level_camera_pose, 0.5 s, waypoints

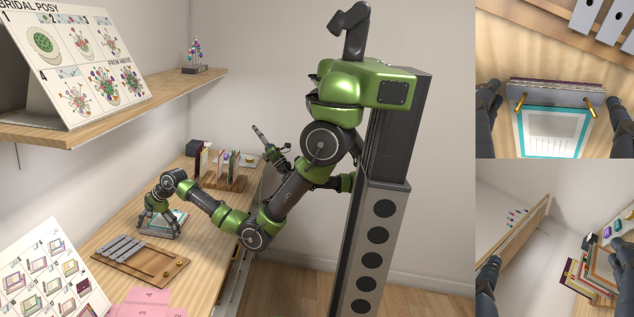R 132 468 1452, -42 -16 89, 42 83 35, 126, tips 0 -80 142, 12 80 143, -12 79 144. L -254 731 1119, 2 100 9, -98 0 20, 126, tips 0 79 143, 12 -78 145, -12 -77 144. Base. Camera 760, 2 36 93, 100 -6 0
R533617613458484589542583535126t500500500i500500500m500500500 L436683530502600509402500520126t500500500i500500500m500500500 B500500500

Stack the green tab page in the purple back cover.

Rm500501500 L436678530
